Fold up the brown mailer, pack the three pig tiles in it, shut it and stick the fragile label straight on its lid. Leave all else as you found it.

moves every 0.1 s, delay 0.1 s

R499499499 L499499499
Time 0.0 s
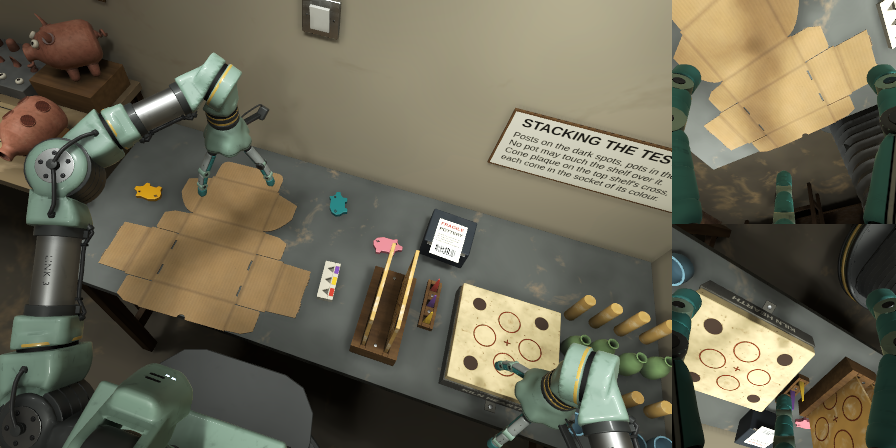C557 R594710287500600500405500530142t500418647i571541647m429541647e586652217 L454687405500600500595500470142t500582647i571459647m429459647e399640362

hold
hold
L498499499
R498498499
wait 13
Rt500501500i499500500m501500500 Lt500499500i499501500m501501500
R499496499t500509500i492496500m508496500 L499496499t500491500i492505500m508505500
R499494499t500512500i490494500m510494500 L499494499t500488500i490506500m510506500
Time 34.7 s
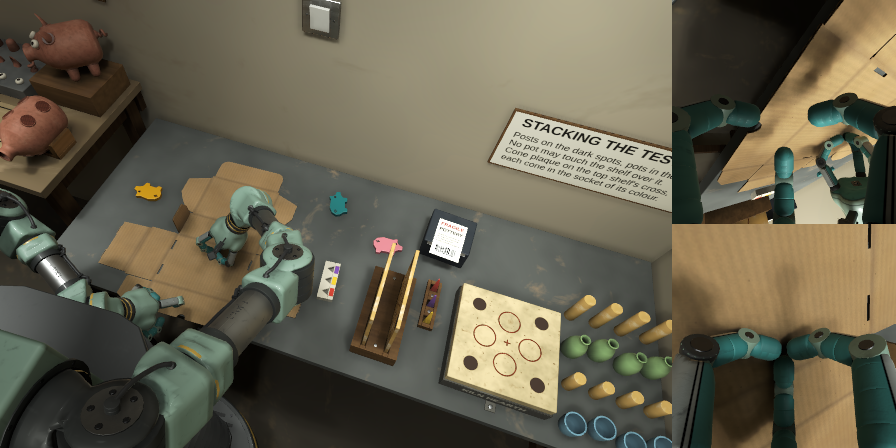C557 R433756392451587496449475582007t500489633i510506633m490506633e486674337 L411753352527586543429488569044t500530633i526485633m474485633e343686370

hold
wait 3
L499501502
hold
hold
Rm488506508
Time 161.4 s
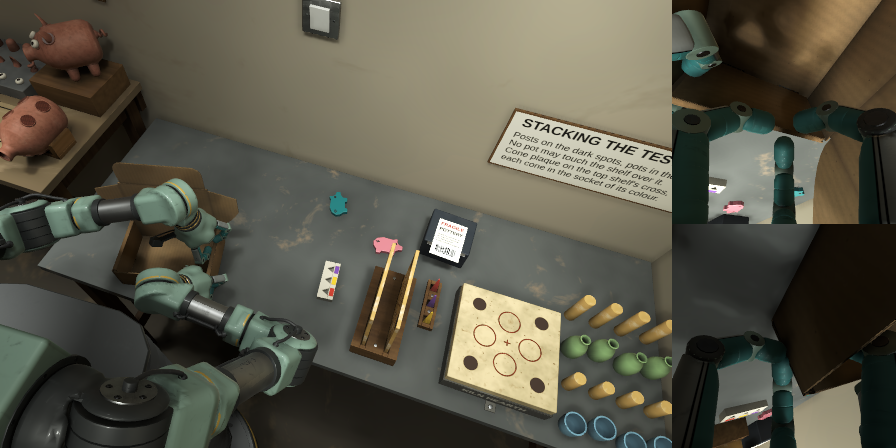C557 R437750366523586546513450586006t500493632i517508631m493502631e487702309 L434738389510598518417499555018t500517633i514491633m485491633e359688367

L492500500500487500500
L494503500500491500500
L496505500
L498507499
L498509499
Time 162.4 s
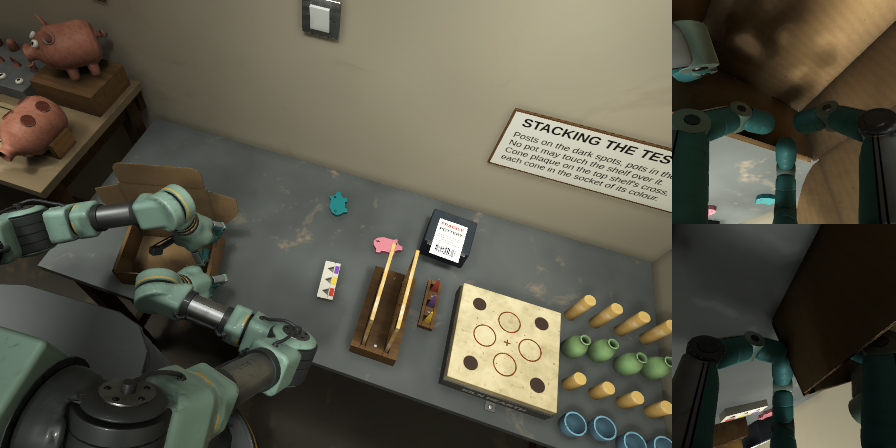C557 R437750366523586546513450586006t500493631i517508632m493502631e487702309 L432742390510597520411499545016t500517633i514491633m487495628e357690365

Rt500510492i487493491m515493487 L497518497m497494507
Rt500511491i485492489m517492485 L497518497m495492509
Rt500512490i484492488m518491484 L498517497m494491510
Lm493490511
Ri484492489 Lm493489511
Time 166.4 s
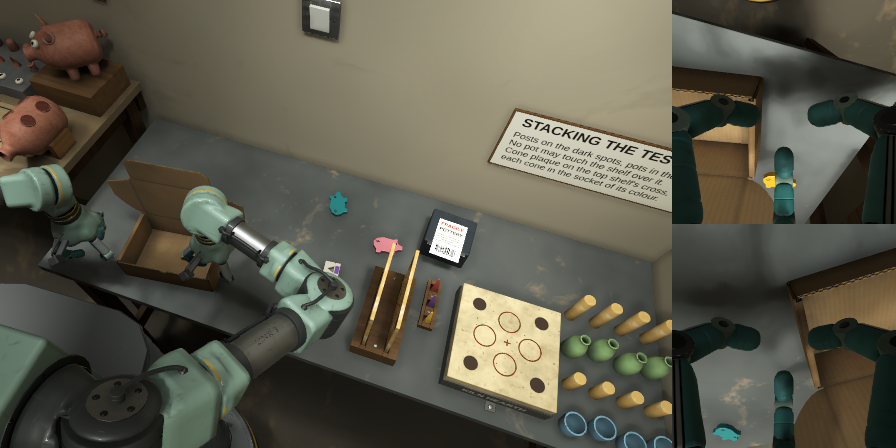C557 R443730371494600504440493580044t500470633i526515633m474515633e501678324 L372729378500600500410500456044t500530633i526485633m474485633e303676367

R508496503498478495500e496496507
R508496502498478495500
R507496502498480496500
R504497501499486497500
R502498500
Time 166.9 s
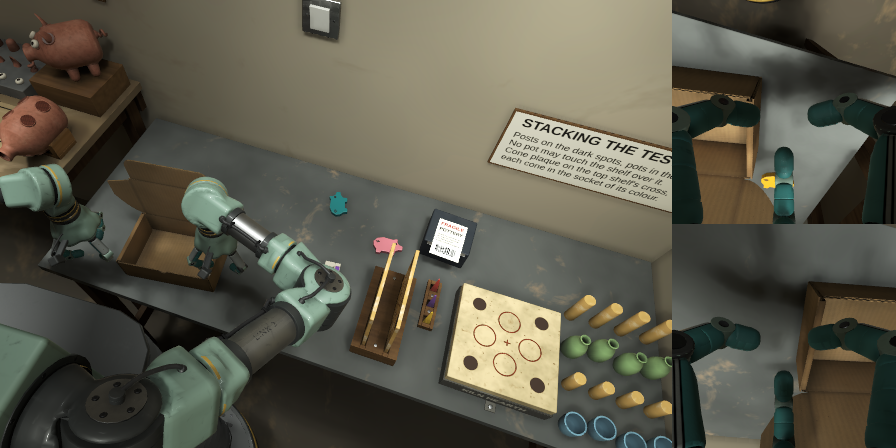C557 R447729372499600500419499558044t500470633i526515633m474515633e500676326 L372729378500600500410500456044t500530633i526485633m474485633e303675367

hold
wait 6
Lt500502502i502499502m498499502
Lt500512510i511493510m489493510
Lt500526514i528484515m472484515
Lt500544511i537479512m463479512
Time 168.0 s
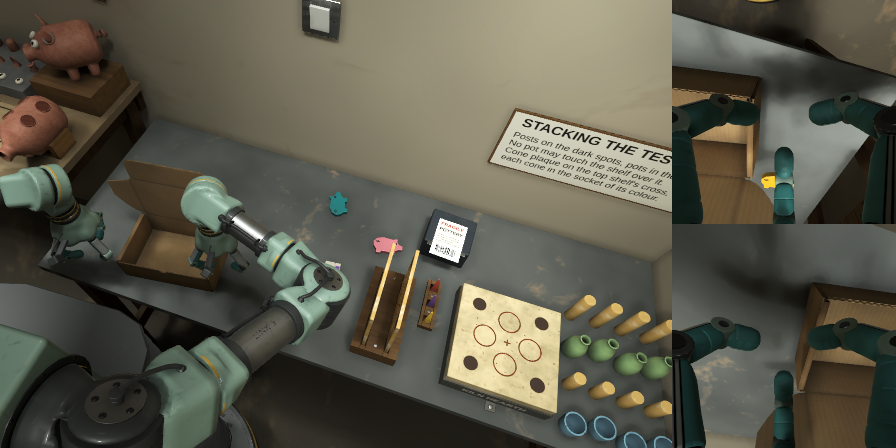C557 R447729372500600500417500556044t500470633i526515633m474515633e500675326 L372729378500600500410500456050t500533636i529483636m471483636e303675367

Lt500537505i533481504m467481504
Lt500525500i521488499m479488499
Lt500511498
Lt500505499
hold
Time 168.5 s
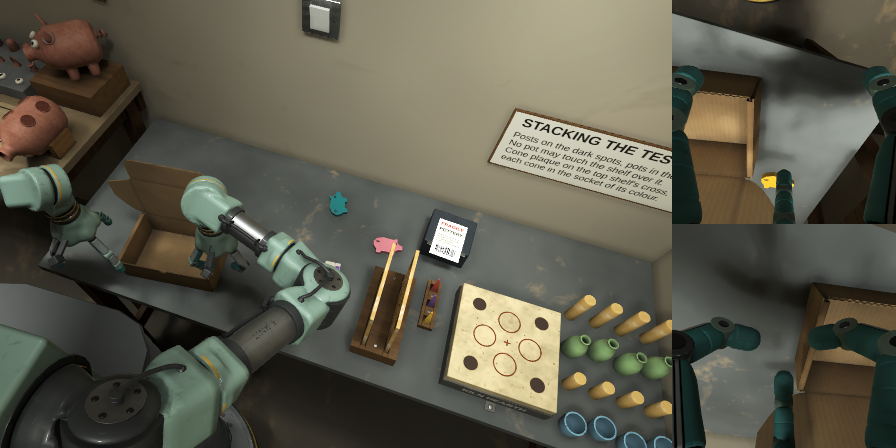C557 R447729372500600500417500556044t500470633i526515633m474515633e500675326 L372729378500600500410500456142t500580647i570459647m429459647e303675367

Rt500498502i501501502m498501502
Rt500487509i511507509m488507509
Rt500471515i527516515m472516516
Rt500460512i537521512m463521512
Rt500465505i533519504m467519504
Rt500476499i521512499m480512499
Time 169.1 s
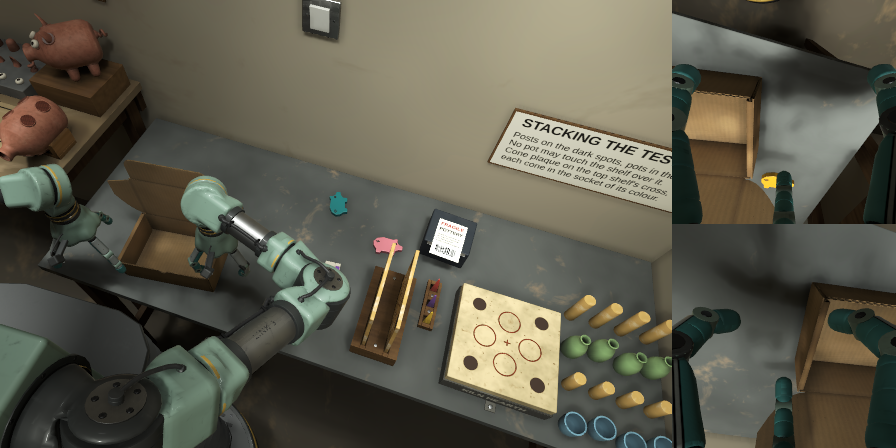C557 R447729372500600500417500556113t500436649i557533649m443532649e500675326 L372729378500600500410500456142t500582647i571459647m429459647e303675367

Rt500487498
hold
hold
hold
hold
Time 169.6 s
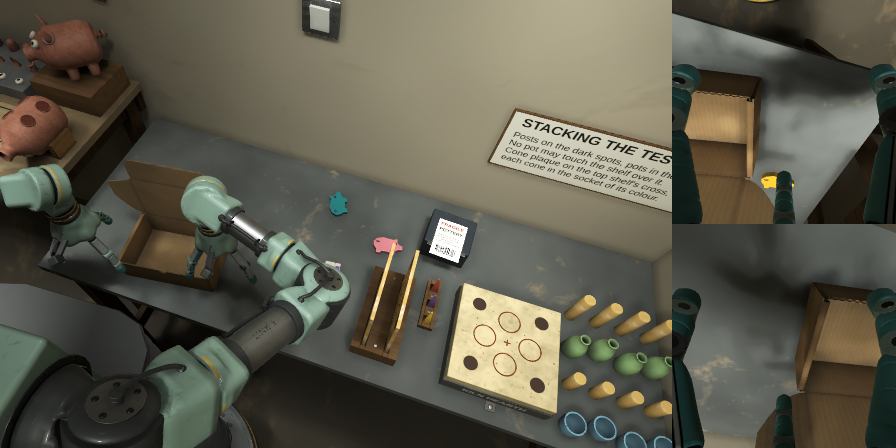C557 R447729372500600500417500556142t500418647i571541647m429541647e500675326 L372729378500600500410500456142t500582647i571459647m429459647e303675367

Re502493503
Re506482507
Re509472510
Re508468511
Re507467511
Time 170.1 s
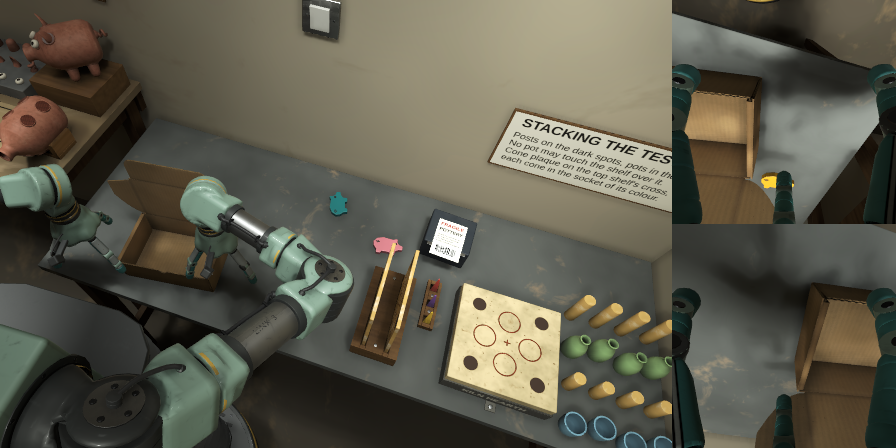C557 R447729372500600500417500556142t500418647i571541647m429541647e503667329 L372729378500600500410500456142t500582647i571459647m429459647e303676367

Re504466512
Re503465512
Re500467512
Re498467512
Re496467512
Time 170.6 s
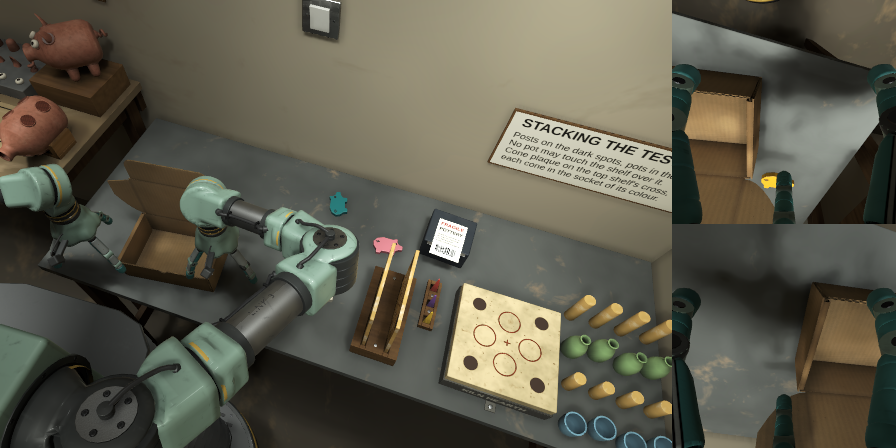C557 R447729372500600500417500556142t500418647i571541647m429541647e504654334 L372729378500600500410500456142t500582647i571459647m429459647e303675367

Re495470511
hold
hold
hold
hold
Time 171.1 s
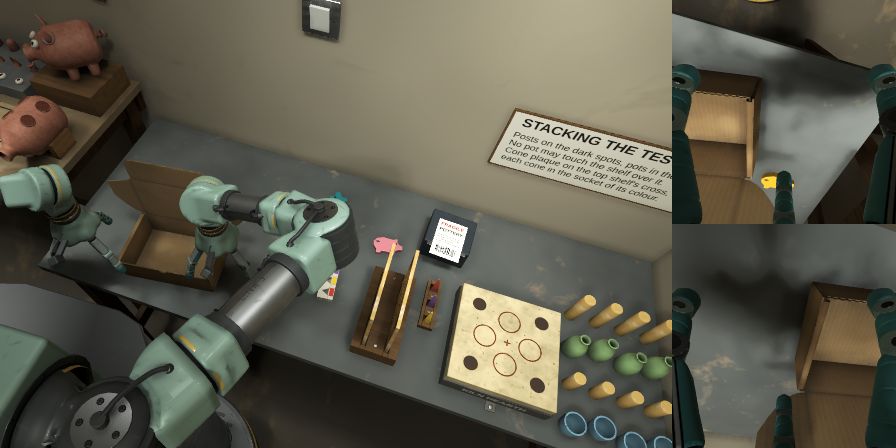C557 R447729372500600500417500556142t500418647i571541647m429541647e502643337 L372729378500600500410500456142t500582647i571459647m429459647e303676367

hold
Le501488507
Le499478511
Le501471514
L501499498e502471514
Le503473513
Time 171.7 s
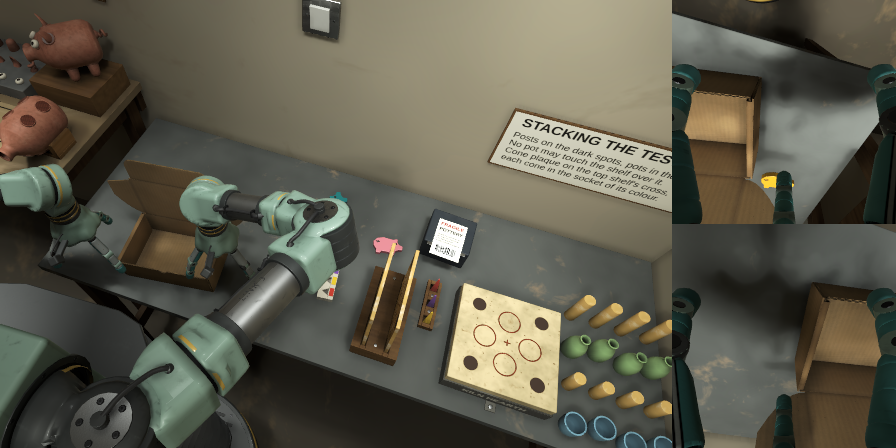C557 R447728372500600500417500556142t500418647i571541647m429541647e502643337 L372729378500600500410500456142t500582647i571459647m429459647e303666371

Le505472513
Le505472512
Le506473511
hold
hold
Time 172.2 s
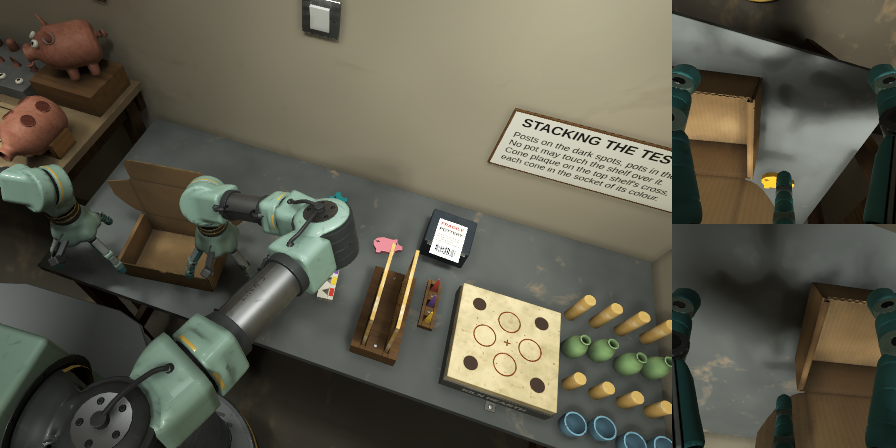C557 R447729372500600500417500556142t500418647i571541647m429541647e502643337 L372729378500600500410500456142t500582647i571459647m429459647e304655376

hold
hold
R515494495500503500500t500506500i495497500m505497500 L496488513500495500500t500494500i495503500m506503500
R530489491500506500500t500512500i489494500m510494500 L492478528500491500500t500488500i489506500m511506500
R545484488500510500500t500511500m510494500 L489468542500487500500t500488500i490506500
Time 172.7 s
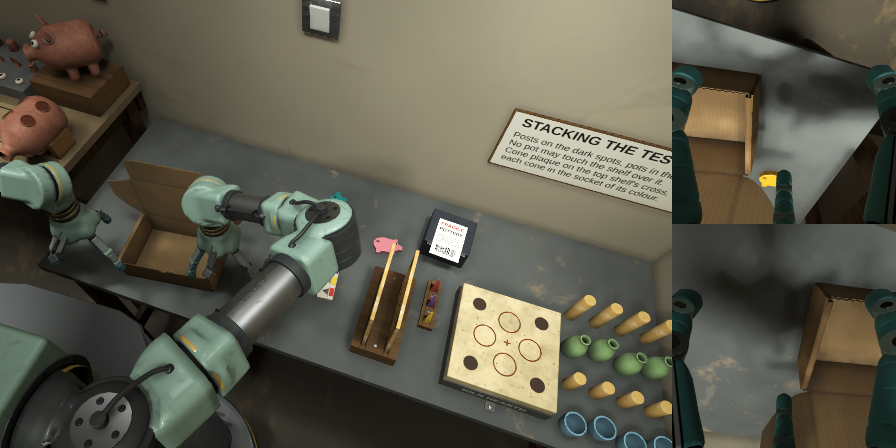C557 R450728372500600500418500557141t500421647i568539647m432539647e503643337 L371727380500600500412500453141t500579647i568461647m432461647e304654376

R551482487500511501500t500509499i492495499m509495499 L489465547500485500500t500491499i491505499m509505499
R556481493500511501500t500506499i491495499m509495499 L488462550500484500500t500494500i491505500m509505500
R557481501500511500500t500506500i491495500m509495500 L488462551500484501500t500495500i490506500m510506500
R556481509500511500500t500506500i490494500m510494500 L487463549500485501500t500495500i490506500m510506500
R555482514500511500500t500507500i490494500m510494500 L488466545500486500500t500493500i490506500m510506500
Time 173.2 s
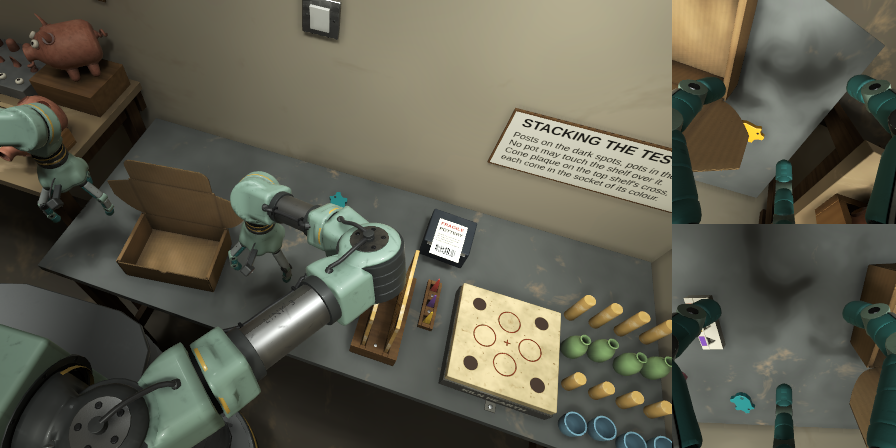C557 R476719371499600500430499572106t500436647i552530647m449530647e520636320 L365709405500600499427499432105t500564647i551471647m449470647e301640378

R554482517500510500500t500508500i496498500m504498500 L492477530500491500500t500492500i496502500m504502500
R554483517500510499500t500508500i496498500m504498500 Lt500492500i496502500m504502500
R554482516500510499500t500508500i497498500 L499497502501499500500t500492500
R555482516500510500500t500498500m503498500 Lt500501500i495503500m505503500
R554482516500510500500t500501500i491495499m509495499 Lt500501500i499501500m501501500
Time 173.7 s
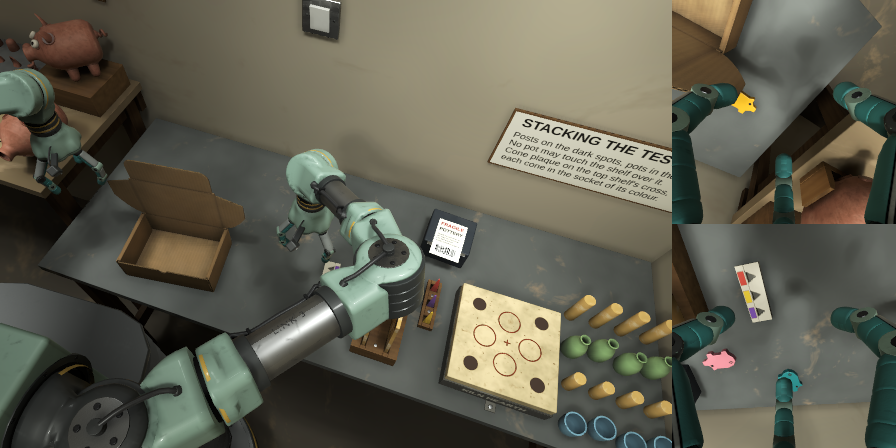C557 R502712379499600500443500582088t500446647i545526647m456526647e524633315 L362704413500600500433500426088t500554647i544474647m456474647e301636378

R554483517500510500500t500502500i499500500m501499500 L500499498500500500500t500498500
R553483517501510499500t500505500 Li497502500m503502500
R553483517501510499500t500504500 Lt500492500i491505499m509505499
R552483516500510499500i502501500m498501500 Lt500499500i499500500m501500500
R547484514500509500500 Lt500499500i504498500m496498500
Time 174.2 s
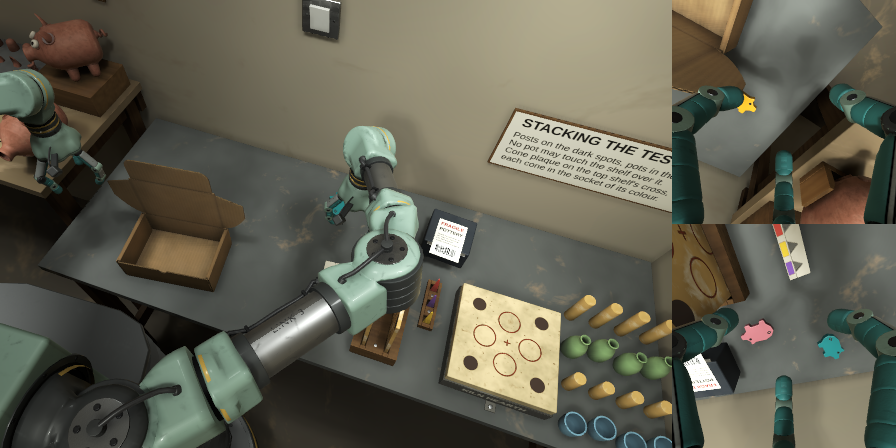C557 R527704388499600500457500590084t500449647i543525647m457525647e521632318 L363704413500600500433500426076t500550647i538478646m462478646e301637378

R531489509500506500500
R514494503 Lt500501500
hold
hold
hold
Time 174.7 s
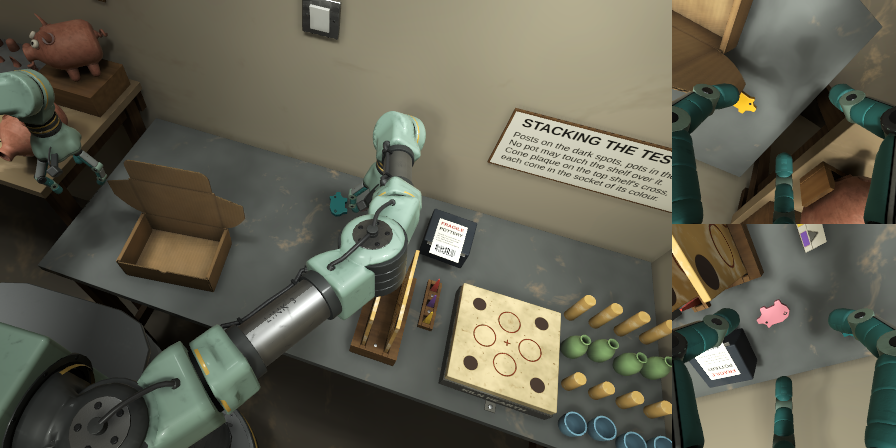C557 R535702391499600500461500592085t500449647i544525647m457525647e518633323 L363704413500600500433500426086t500551647i544475647m456475647e301636378

hold
hold
B503499505
B512496519
R499499500 B523493537
B531491550
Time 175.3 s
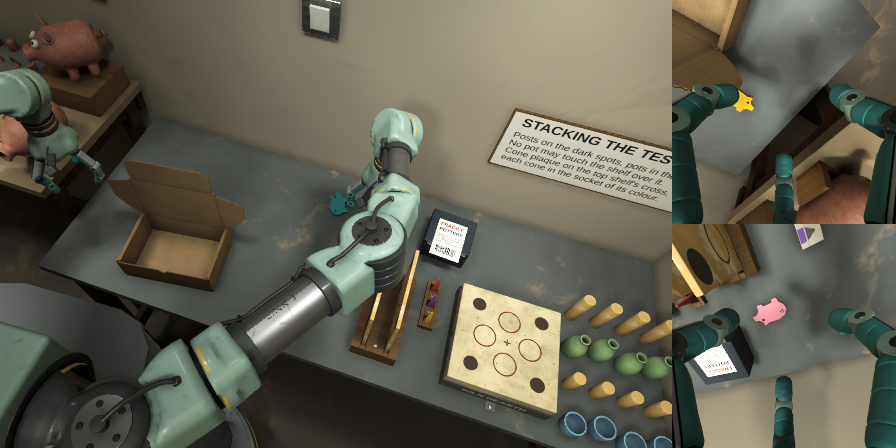C557 R533701395499600501459499591085t500449647i544525647m457525647e518633327 L360703413500600500435500424086t500551647i544475647m456475647e300637378

B533491554
B530492548
B522494534
B510497515
hold
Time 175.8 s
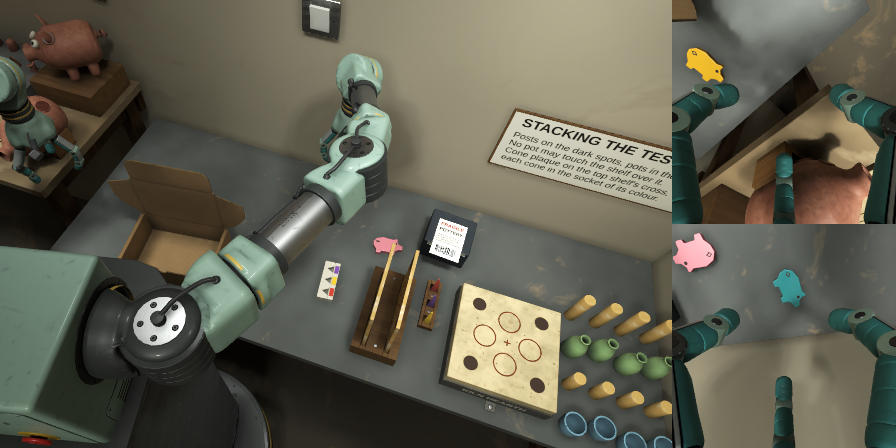C557 R517703436499600499444500583085t500449647i544525647m457525647e515632363 L344705422500600499449499414086t500551647i544475647m456475647e290636374

hold
hold
hold
hold
hold
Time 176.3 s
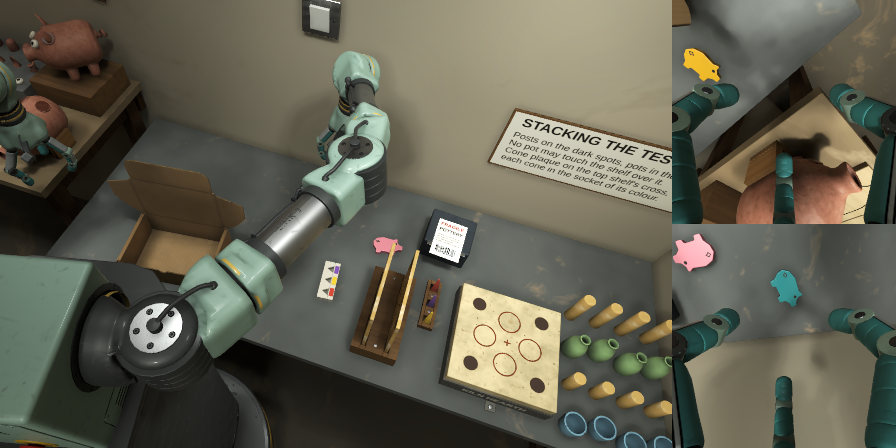C557 R517701432499600500444499583085t500449647i544525647m457525647e514633363 L344703419500600500449500414086t500551647i544475647m456475647e291637374

hold
hold
hold
hold
hold
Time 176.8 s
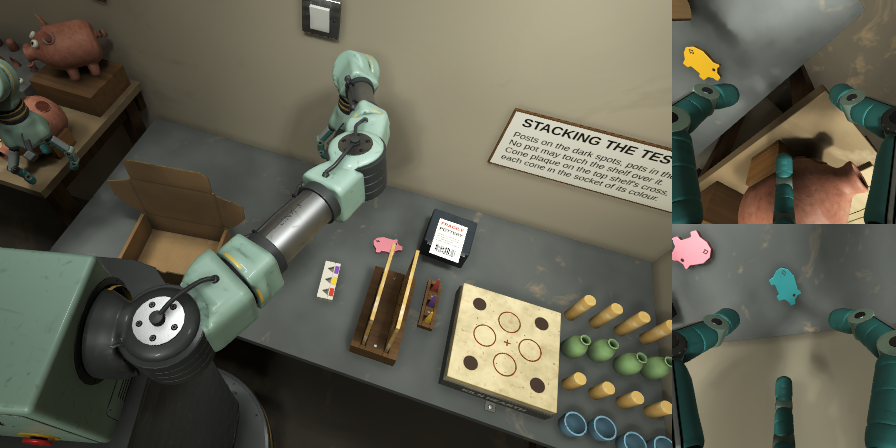C557 R517702433499600500444500583085t500449647i544525647m457525647e514633363 L344704420500600500449500414086t500551647i544475647m456475647e291636374

L500500500
R499503499e496506504 L500503499e503505502
R499509498e496513503 L500509498e503512502
R500517497e496521503 L499518498e502520502
R500524497e495527504 L499525498e502527502
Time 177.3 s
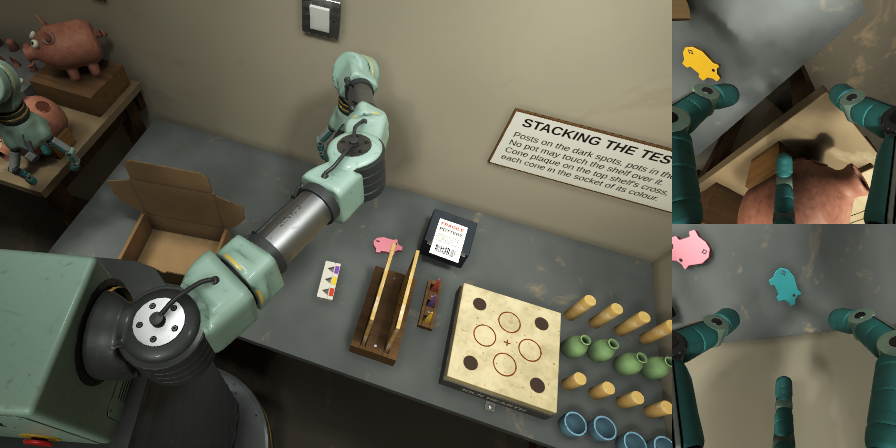C557 R517703434499600500444500583085t500449647i544525647m457525647e514634363 L344705420500600500449500414086t500551647i544475647m456475647e291638374

R499530498e495532504 L499531499e503531502
R499530499e495532505 L500530499e503531502
R499526499e495530504 L500526500e503529502
R499524498e496528504 L500524499e502527502
R499523498e496528504 L500523499e502527502
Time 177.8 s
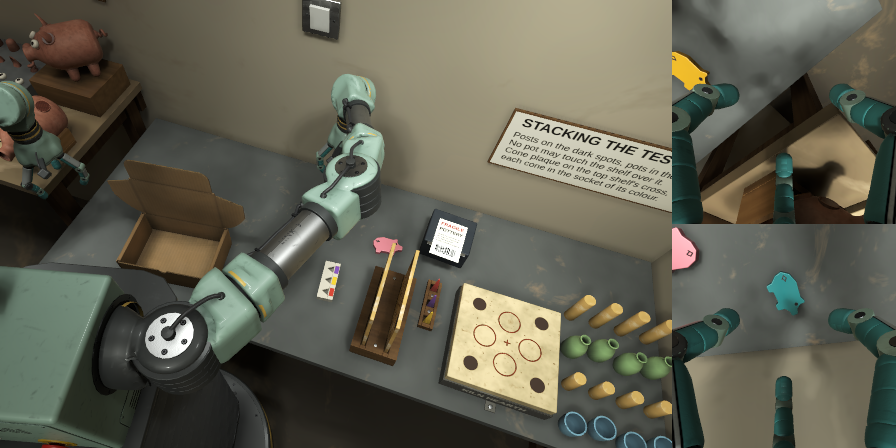C557 R517717434499600500444500583085t500449647i544525647m457525647e514647363 L344719420500600500449500414086t500551647i544475647m456475647e291651374

R500525498e496529504 L499530497e503530502
R499526500e496529504 L498537497m500497503e503534502
R498525502e496528503 L498543496e503536502
R497521503e498525502 L497546496m504497507e503537502
R497499503e500504500 L498502503500500500500t500499500i499500500m502495511e501504501
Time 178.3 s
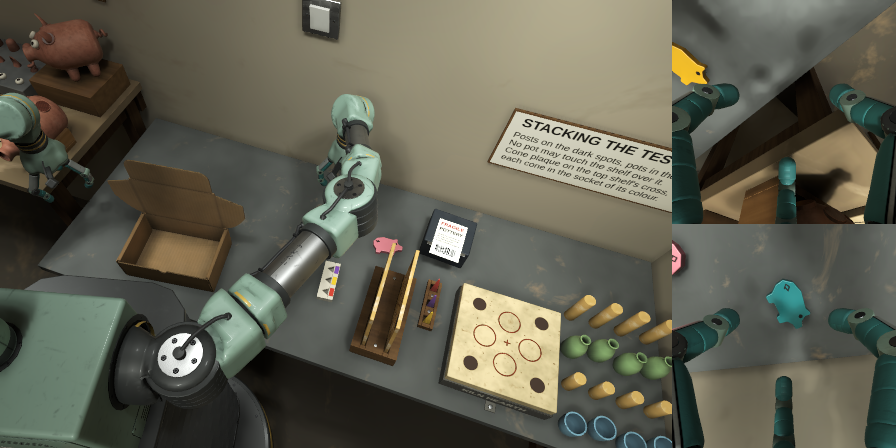C557 R517728432499600500444499583085t500449647i544525647m457525647e513660364 L345723422497600509449506414086t500552647i544475647m454478639e290659374

Re500491500 L498500502m501494514e501495501
R498488503 Lm500492512
Lm500493505
Lm498491504
R500500498t500503500i498499500m502499500 Lm498492502
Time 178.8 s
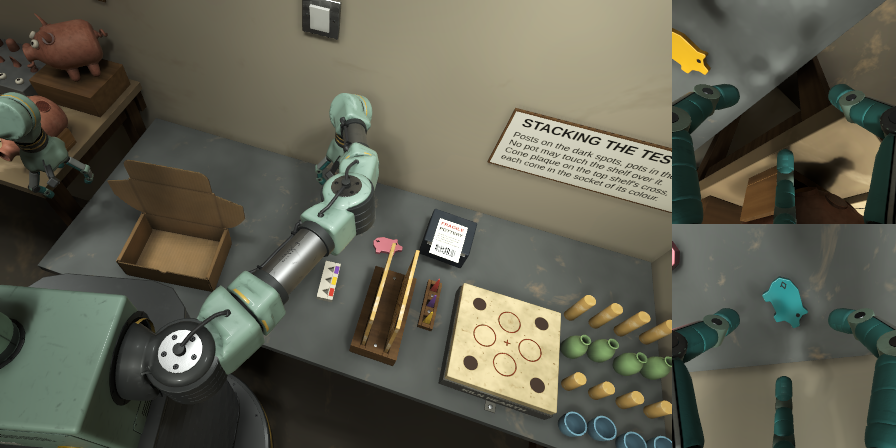C557 R517728434499600500444500583085t500449647i544525647m457525647e513659364 L344721424495599514449509414084t500551647i544475647m457477649e290658374

R499509499500501500500t500505500i496497500m504498500 L499505499
R498523500500503500500t500505500 L500498500m501496500
R498537499500505500500t500502500i498498500 L503490501m502497499
R499545497500506500500t500506499i493496499m507496499 L507483503
R500543495500505500500t500502500i498499500m502499500 L514482509495501498500m501502497
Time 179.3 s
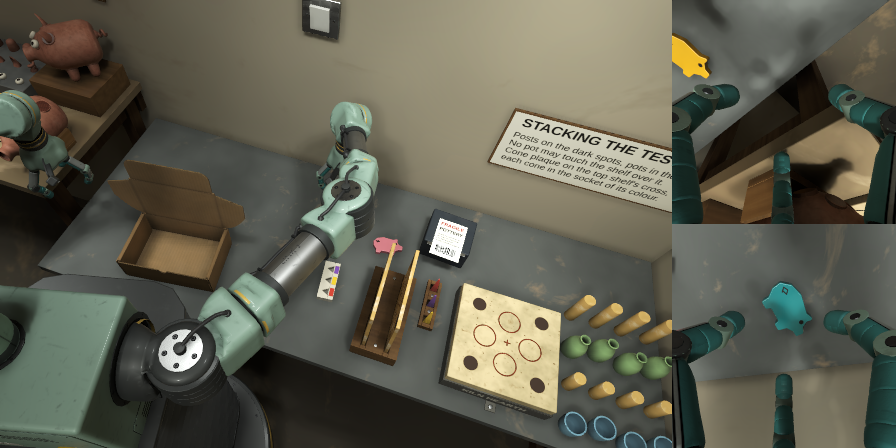C557 R517736433499600500447500585076t500454647i540523647m460523647e513663364 L345720423496599510449507414087t500551647i544475647m456470650e291657374

R500538495501504500500t500501500 L521487516493501497500m500504497
R500529497t500498500m498501500 L526494522490501496500
R499523498i501501500 L527498524489501496500m499503499
R499513499t500499500 L520499517
L510499508
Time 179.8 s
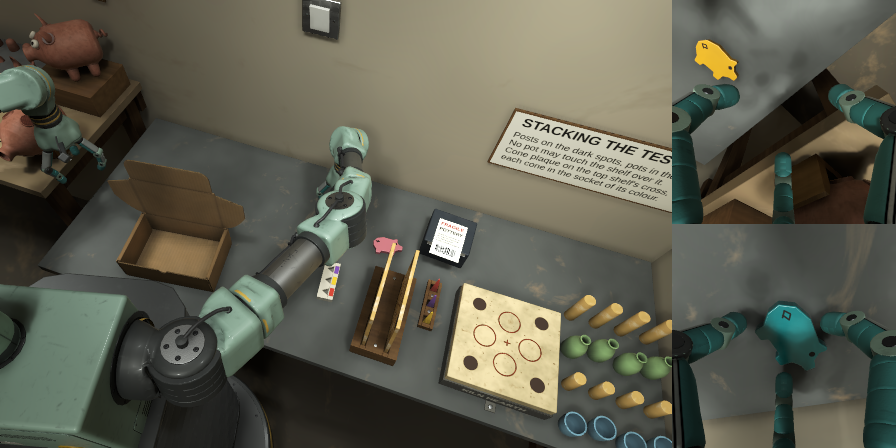C557 R517753432499600500451499587072t500456646i538522647m462522646e510673364 L354715431501600498448499414085t500551647i544475647m457474647e303654382

R499499498 L501498501500500500500
Rt500502500i498499500m502499500 L498498498500500500500
Rt500505500i496498500m504498500
hold
Rt500505500i496498500m504498500
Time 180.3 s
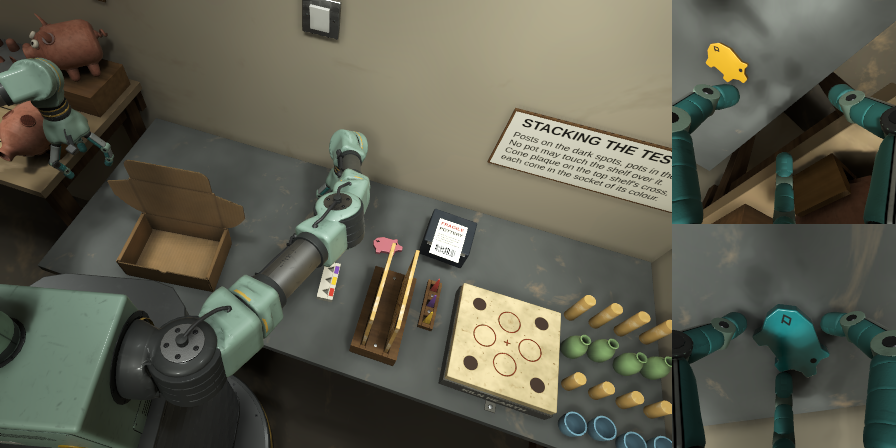C557 R517754433499600500451499587070t500457646i537521647m463521646e510674365 L357715433502600495448497415085t500551647i544475647m456475647e307654384

R499499498t500505500i496497500m504498500
Rt500505500i496497500
Rt500505500i496497500m500500501
Rt500500501i499500500
Rt500503499i494497499m506497499
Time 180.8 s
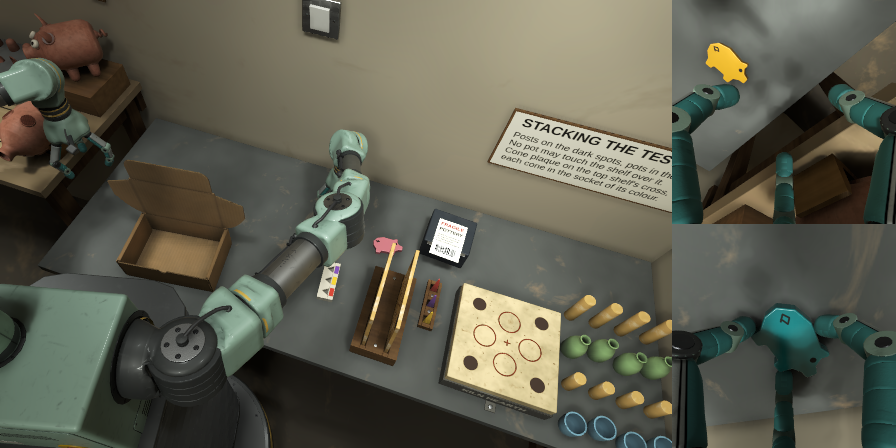C557 R517754433499600500451499587060t500463647i533519647m466520647e510674365 L357715433502600495448497415085t500551647i544475647m456475647e307654384

Rt500508498i489494497m512493497
Rt500511496i485492495m516491495
hold
Rt500510497m514492496
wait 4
L499499499
R498497497 L498499499
hold
hold
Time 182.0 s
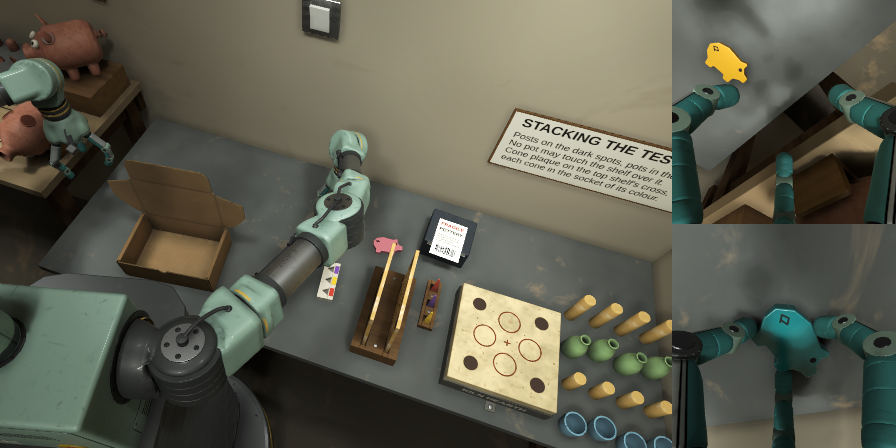C557 R517755432499600500451499587057t500465646i532518646m467518646e510674365 L356715433502600495448497415085t500551647i544475647m456475647e307654384

hold
R494485494 L510507502501500500500t500501500i501500500m499499500
R488473488500499500500 L520516505
R477471478500498500500e523473484 L530524508502500501500
R468479468500497500500e525477478 L534527509502500501500
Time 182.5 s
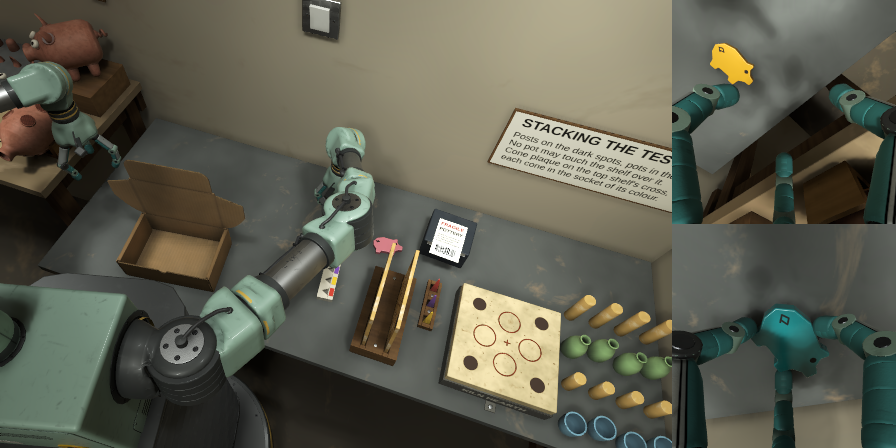C557 R514749430499600500451499587057t500465646i532518646m467518646e514671362 L361719435502600496448497415086t500551647i544475647m456474647e309656385

R459486460500497500500e523482478 L537530510503500501500
R455488457500497500500e519487480 L538531510
R453488457499496500500e513487485 L537530510503500500500
R453487457499496500500 L534527509
R454487457499496501500m515493496 L522518506502500500500
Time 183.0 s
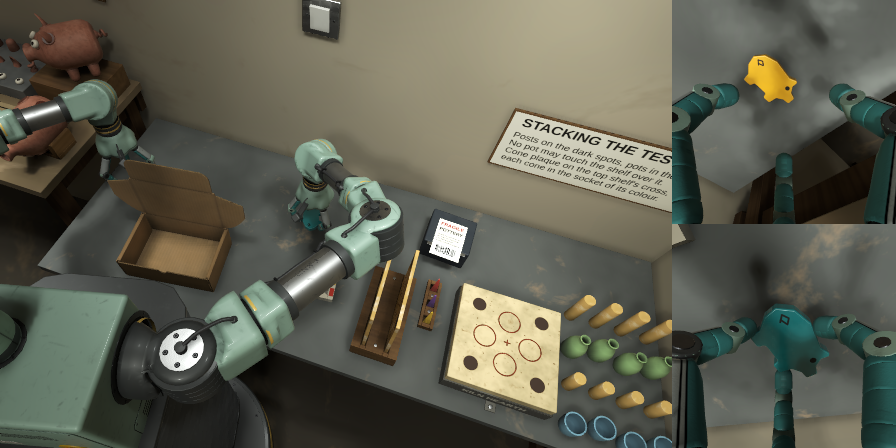C557 R496743412500600501446499584057t500465646i532518646m467518646e525661352 L378733441500600499448499415086t500551647i544475647m455474647e326665391

R454487457499496501500 L510508502
R454487456499496500500 L501501500
R453487457500496500500 L499499499501500500500
R453487457500497500500
R453488458500497500500
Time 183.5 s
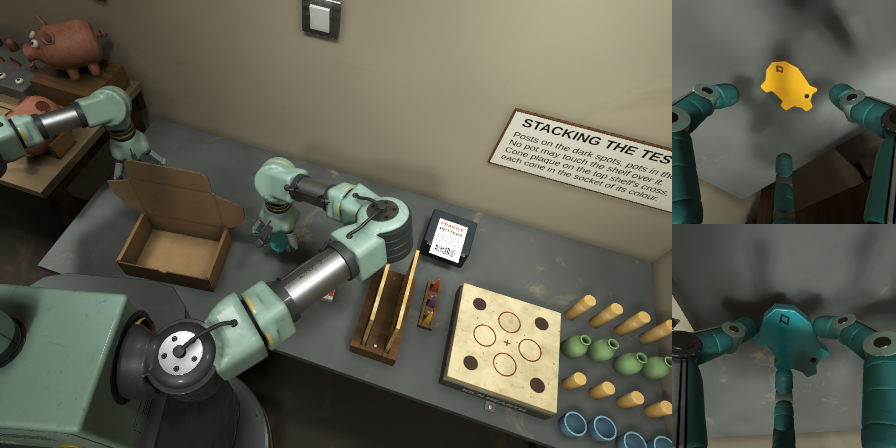C557 R474737390500600501441499581057t500465646i532518646m468519646e527656349 L382737442500600500448500415086t500551647i544475647m455474647e333668392

R452488460499496500500
R450489463499496500500
R446490476499495500500
R442492490500494500500
R439493504500494500500
